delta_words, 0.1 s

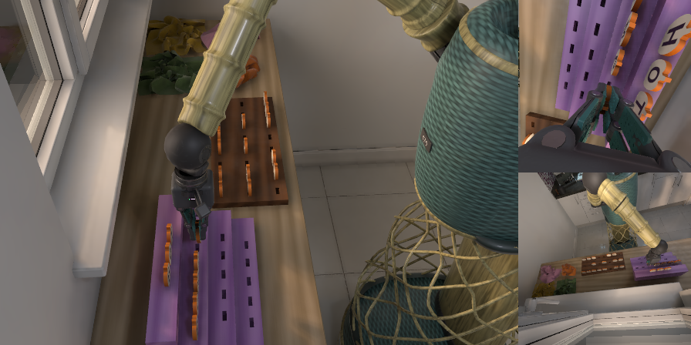R -125 873 745, 0 100 1, -100 1 -6, 7. Camera 1026, 1 69 72, 100 -1 0

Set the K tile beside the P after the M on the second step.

R left 5 down 10 near 7 tipaway 0 close 7
